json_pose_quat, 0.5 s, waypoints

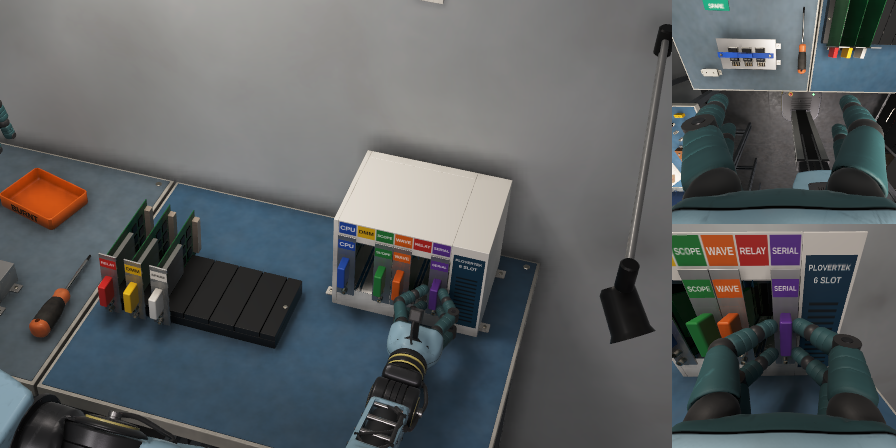R 687 -475 970, 100 -2 0, -2 -100 0, 13, tips 18 -14 129, 19 16 131, -19 16 131, -19 -14 130. L 520 196 1266, 0 0 -100, 0 -100 0, 112, tips 19 66 131, 19 -66 131, -19 -66 131, -19 66 131. Base. Camera -527 -668 2197, 72 21 -66, 30 -96 2
{"right": {"position": [0.687, -0.475, 0.970], "rotation": [0.008, 0.708, -0.006, 0.706], "gripper": 0.013, "thumb": [0.018, -0.014, 0.129], "index": [0.019, 0.016, 0.131], "middle": [-0.019, 0.016, 0.131], "ring": [-0.019, -0.014, 0.130]}, "left": {"position": [0.520, 0.196, 1.266], "rotation": [0.000, -1.000, 0.000, 0.002], "gripper": 0.112, "thumb": [0.019, 0.066, 0.131], "index": [0.019, -0.066, 0.131], "middle": [-0.019, -0.066, 0.131], "ring": [-0.019, 0.066, 0.131]}, "base": [0.000, 0.000, 0.000]}

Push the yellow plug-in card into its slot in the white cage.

{"right": {"position": [0.617, -0.406, 0.968], "rotation": [0.008, 0.707, -0.004, 0.708], "gripper": 0.017, "thumb": [0.018, -0.017, 0.131], "index": [0.019, 0.017, 0.130], "middle": [-0.019, 0.017, 0.131], "ring": [-0.019, -0.018, 0.131]}, "left": {"position": [0.516, 0.196, 1.268], "rotation": [0.000, -1.000, 0.000, 0.001]}, "base": [-0.001, 0.000, -0.001]}
